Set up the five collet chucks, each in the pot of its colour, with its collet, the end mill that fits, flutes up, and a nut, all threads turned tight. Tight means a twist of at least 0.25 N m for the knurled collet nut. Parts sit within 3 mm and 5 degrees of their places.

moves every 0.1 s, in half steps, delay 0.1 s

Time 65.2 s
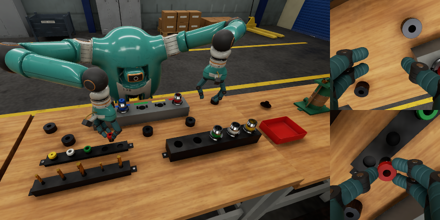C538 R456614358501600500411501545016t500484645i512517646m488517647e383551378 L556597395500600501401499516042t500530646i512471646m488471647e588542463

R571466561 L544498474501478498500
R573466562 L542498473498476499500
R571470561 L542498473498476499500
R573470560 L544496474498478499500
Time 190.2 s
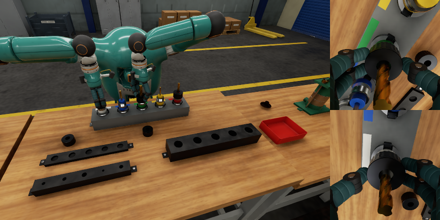C538 R436603392501600501523501403037t500473645i512527646m488527646e361549388 L479604404499600501551502414037t500527645i512473646m488473647e551532423

R503500499501608503500e501486503 L499500497499604502500
R503500499502606501500 L499500497499604502500
R503500499500606500500 L499500497500602500500
R501500496499606502500 L499500497500602500500e499518491
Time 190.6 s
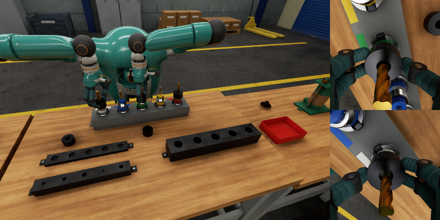C538 R436603392501600501445502417037t500473645i512527646m488527646e361547389 L479604404499600501475501403037t500527645i512473646m488473647e552539420

R501500496499608502500 L498500499499604502500
R501500496500608500500e500486506 L498500499499604502500
R500500496500608500500 L498500499500604500500
R500500496499608502500 L498500499500604500500
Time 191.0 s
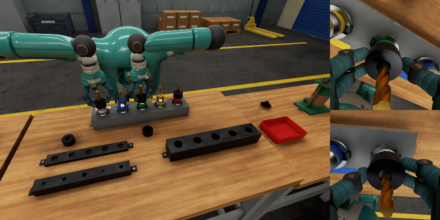C538 R437603392501600501404501473037t500473645i512527646m488527646e361545389 L479604404499600501419500442037t500527645i512473646m488473647e553542418

R500500496499606502500e500488504 L498500499499602502500
R500500496500608500500 L498500499499604502500e502518494
R497500497500608500500 L500500500499604502500
R497502497501608503500 L500500500500604500500
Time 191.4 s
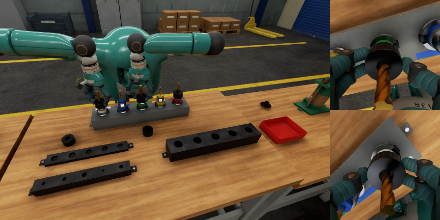C538 R437603391501600501414501552037t500473645i512528646m488527646e361543390 L479604404499600501401499516037t500527645i512473646m488473647e552547416

R497502497501606503500e502486505 L500500500500602500500
R497500497499606502500 L500500500501602503500
R496500499499608502500 L500500500501604503500e501518496
R496502499502608501500 L500500500500604500500
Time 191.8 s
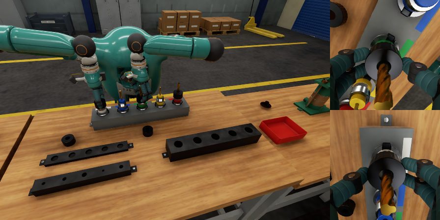C538 R436603391501600500478500598037t500473645i512528646m488527646e361540391 L479604404499600501441498581037t500527645i512473646m488473647e553552415

R496502499502608501500 L500502500500604500500
R496500499499608502500e497486507 L500502500502604501500
R496502500499606502500 L501500498502602501500
R497502501502608501500 L501502498500604500500e500518496
